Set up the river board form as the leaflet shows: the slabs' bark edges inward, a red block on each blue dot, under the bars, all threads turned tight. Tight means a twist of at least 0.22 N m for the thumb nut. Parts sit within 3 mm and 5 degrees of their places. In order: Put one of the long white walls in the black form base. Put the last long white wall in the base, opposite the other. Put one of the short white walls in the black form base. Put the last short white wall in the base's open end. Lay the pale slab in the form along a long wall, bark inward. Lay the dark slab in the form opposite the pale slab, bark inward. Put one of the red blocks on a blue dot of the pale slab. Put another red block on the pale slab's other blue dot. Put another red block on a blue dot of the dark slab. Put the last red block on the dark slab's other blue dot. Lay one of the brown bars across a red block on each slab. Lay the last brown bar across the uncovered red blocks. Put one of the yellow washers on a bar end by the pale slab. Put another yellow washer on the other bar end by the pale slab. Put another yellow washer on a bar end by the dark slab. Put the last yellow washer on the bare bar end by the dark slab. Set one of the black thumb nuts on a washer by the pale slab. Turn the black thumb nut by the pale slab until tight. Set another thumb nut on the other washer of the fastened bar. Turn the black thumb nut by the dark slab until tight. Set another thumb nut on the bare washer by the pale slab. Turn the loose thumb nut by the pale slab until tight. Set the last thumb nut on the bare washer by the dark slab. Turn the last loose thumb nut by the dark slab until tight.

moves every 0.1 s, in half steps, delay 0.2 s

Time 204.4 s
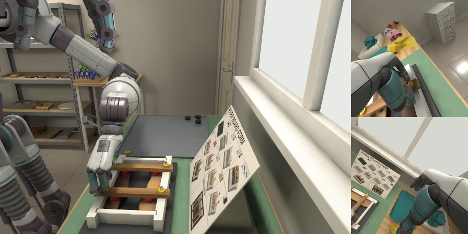C521 R457506355500600500600500495119t521486652i530630654m506630655e333484303 L445620408500600500505500600006t524461633i527425635m509445579e437562546

hold
Lt501498500i500503499
Lt501500500i500501500
Lt500501500i500499500
hold
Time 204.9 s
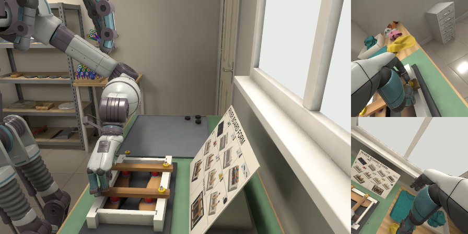C521 R457506355500600500600500495119t521486652i530630654m506630655e333484303 L445620408500600500505500600006t524462634i527425635m509445579e437562546

Lt500501500i500498500
hold
Lt500506501i500494500m500500501
Lt500505500i499494500m500501507
Lt500505500m500500507
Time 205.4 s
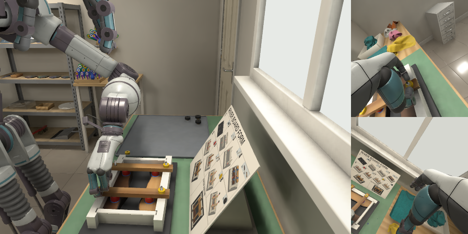C521 R457506355500600500600500495119t521486652i530630654m506630655e333484303 L445620408500600500505500600010t524464634i527422635m509445579e437562546

Lt500502499m500500508
Lt500499500m500500507
Lt500498500m500500506
hold
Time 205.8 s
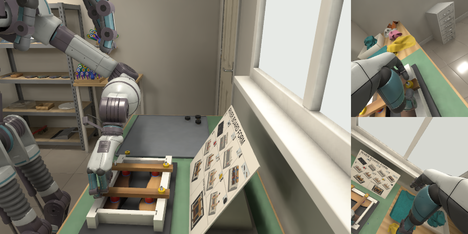C521 R457506355500600500600500495119t521486652i530630654m506630655e333484303 L445621408500600500505500600016t524468633i526417636m509446589e437562546

hold
L500480502500502500500m500500501e512484503
L500462506500504500500t500501500i500499500
L502454526500514500500
